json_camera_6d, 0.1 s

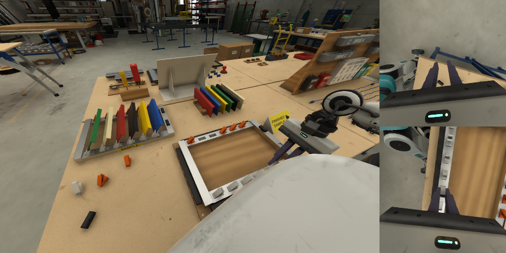R 312 141 461, -24 77 59, -36 -63 68, 15. L -470 247 207, 0 73 68, -74 -46 50, 29. Base. Head -34 43. Camera 490, 0 -73 -68
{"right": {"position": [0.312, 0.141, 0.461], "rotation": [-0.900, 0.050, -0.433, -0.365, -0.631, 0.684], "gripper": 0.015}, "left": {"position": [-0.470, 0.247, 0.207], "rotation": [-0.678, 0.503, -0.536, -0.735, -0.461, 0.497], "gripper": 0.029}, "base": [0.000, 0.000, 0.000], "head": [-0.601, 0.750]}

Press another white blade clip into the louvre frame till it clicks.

{"right": {"position": [0.312, 0.143, 0.463], "rotation": [-0.902, 0.056, -0.428, -0.364, -0.629, 0.687], "gripper": 0.000}, "left": {"position": [-0.470, 0.247, 0.207], "rotation": [-0.678, 0.503, -0.536, -0.735, -0.461, 0.497], "gripper": 0.029}, "base": [0.000, 0.000, 0.000], "head": [-0.599, 0.750]}
